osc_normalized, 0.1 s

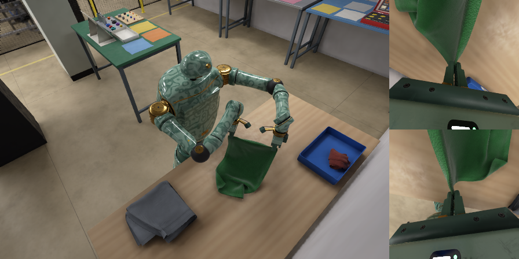R 346 33 1005, 3 -4 -100, 44 -89 5, 4. L 560 136 1003, 2 -4 -100, -42 90 -4, 4. Base. Camera 838 -603 1975, -53 40 -75, 66 75 -6

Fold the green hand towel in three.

[0.030, -0.054, 0.077, -0.008, -0.017, 0.077, 0.92, -0.001, -0.002, 0.079, -0.017, -0.029, 0.067, 1.00, 0.000, 0.000, 0.000]
